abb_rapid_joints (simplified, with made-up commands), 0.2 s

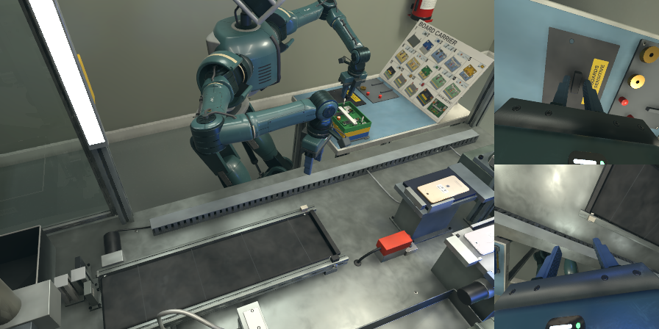R joints 111 69 -101 113 -80 96 51, 401 -323 160, 0 -1 -100, -14 -99 1, 60. L joints 98 70 -117 113 84 -80 -1, 368 357 -4, -12 12 -99, 70 72 0, 26. Torso joints 345. Base. Camera 555 -1099 894, -31 65 -69, 90 43 -1
T_ROB_R: MoveAbsJ [110.6,69.3,-100.5,112.8,-80.1,95.7,51.3], v10, fine, tool0;
T_ROB_R: g_MoveTo 60.0;
T_ROB_L: MoveAbsJ [97.6,69.8,-116.9,113.1,84.3,-80.3,-0.6], v10, fine, tool0;
T_ROB_L: g_MoveTo 25.7;
Set_torso [345.4];
Set_base [0.0,0.0,0.0];

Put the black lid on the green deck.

T_ROB_L: MoveAbsJ [97.2,69.2,-117.1,112.8,84.1,-80.3,0.2], v20, fine, tool0;
Set_base [-0.2,0.0,0.0];
